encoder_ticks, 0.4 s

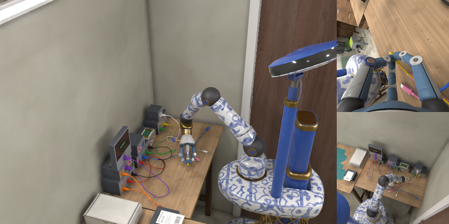R joints 11 39 -22 110 -134 -80 -163, 408 -28 895, -16 73 -67, 14 -66 -74, 1, tips 0 -4 144, 11 3 146, -10 3 146. Torso joints 507. Base. Camera 140 1453 2189, 20 -82 -54, -98 -21 -4
2170,2492,1794,3296,522,1133,191,1,0,-4,144,11,3,146,-10,3,146,507,0,0,2048

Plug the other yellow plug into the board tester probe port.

2175,2411,1752,3410,646,1191,265,4,0,3,140,-13,-4,131,13,-4,131,507,0,0,2048
